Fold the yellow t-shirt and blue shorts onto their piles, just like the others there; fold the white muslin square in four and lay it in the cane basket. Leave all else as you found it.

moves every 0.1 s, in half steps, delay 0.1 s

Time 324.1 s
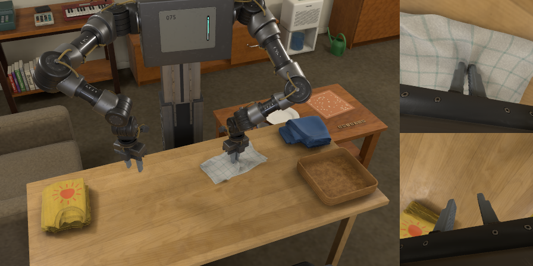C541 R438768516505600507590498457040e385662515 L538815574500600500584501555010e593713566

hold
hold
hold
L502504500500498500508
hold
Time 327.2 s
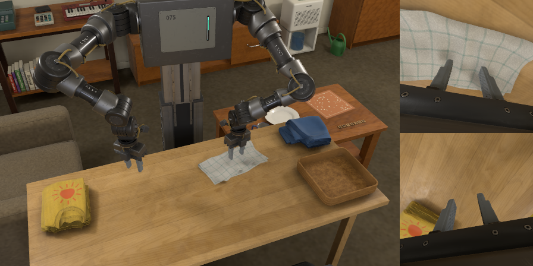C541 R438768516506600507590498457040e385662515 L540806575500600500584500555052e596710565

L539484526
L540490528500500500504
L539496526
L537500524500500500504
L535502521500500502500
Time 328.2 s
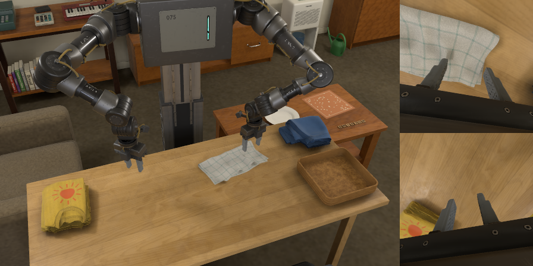C541 R438768516505600507590498457040e385662515 L558804586499600500584501555068e615704579

L515502510
hold
hold
L500500500
hold
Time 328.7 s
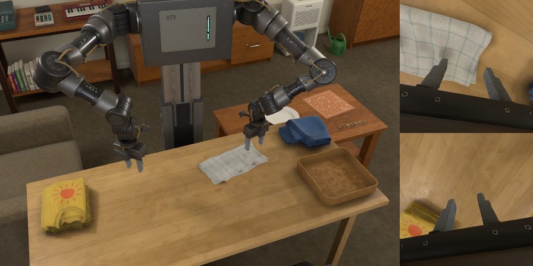C541 R438768516505600507590498457040e385662515 L561804588498600499584502555068e619703584

hold
hold
L498506502
L497512506
L495516507
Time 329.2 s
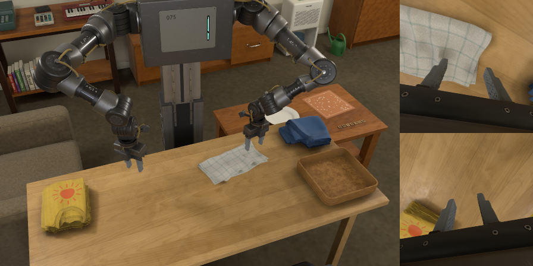C541 R438768516505600507590498457040e385662515 L561805588498600499584502555068e619703584

L497518508
L497520506
L499520504
L500520500
L500520500
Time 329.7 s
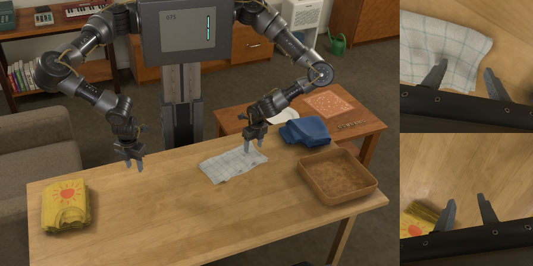C541 R438768516505600507590498457040e385662515 L560810589498600499584502555068e617706586

L500518500
L498514500
L500508500
L500504500
hold
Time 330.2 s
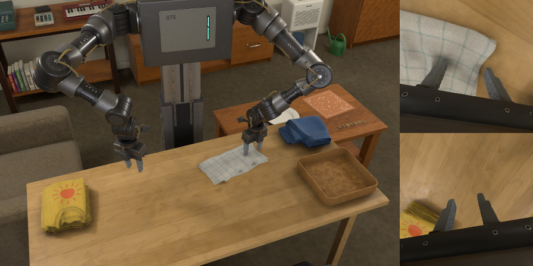C541 R438768516505600507590498457040e385662515 L560814589498600499584502555068e617709587

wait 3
L500502502
L500506502
L500506500
L500506500
L500506500
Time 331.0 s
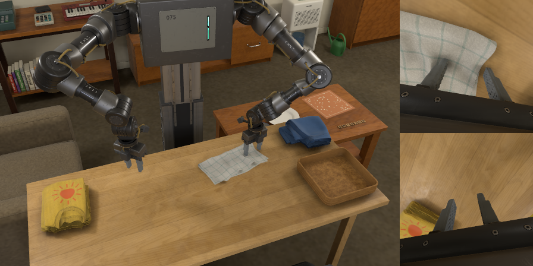C541 R438768516505600507590498457040e385662515 L560815589498600499584502555068e616709587

L500506500
L500506500
hold
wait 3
L500504500500500500495
L498504498
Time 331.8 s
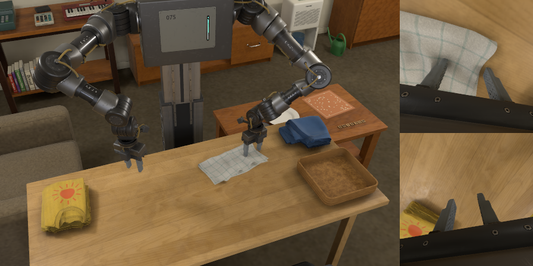C541 R438768516505600507590498457040e385662515 L560815589498600499584502555068e616709587

L494504497500500500491
L495504495
L494506497500500500494
L497506495
L496506497500500498495
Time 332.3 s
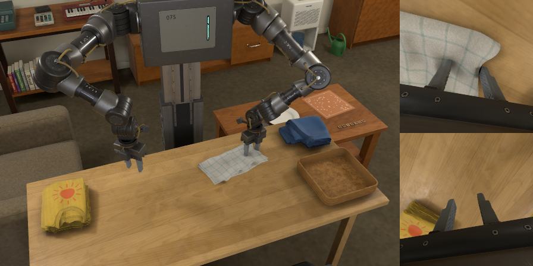C541 R438768516505600507590498457040e385662515 L559815589498600499584502555053e615710586

L497504495
L497506495502500500495
L495506495
L496506497500500498496
L495506495
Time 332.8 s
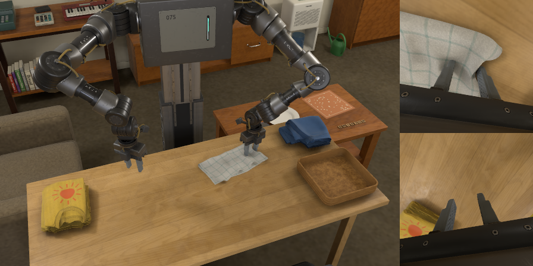C541 R438768516505600507590498457040e385662515 L558815588498600499584502555042e615710585

L496506497500500500495
L495506495
L496504497500500500496
L497504495
L496506497500500498495
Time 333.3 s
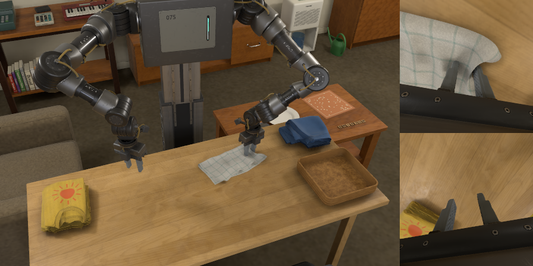C541 R438768516505600507590498457040e385662515 L556815587498600499584503555029e614711585

L495506495500500500500
L495506495500500500495
L497504495
L497506495500500500494
L495506495
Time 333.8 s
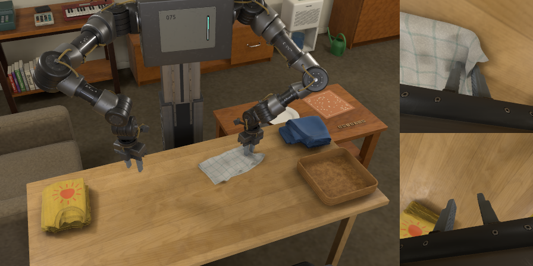C541 R438768516506600507590498457040e385662515 L555815587498600499584502555020e613711584

L495504495500500500494
L495504495
L495506495500500500497
L495506495
L495506495
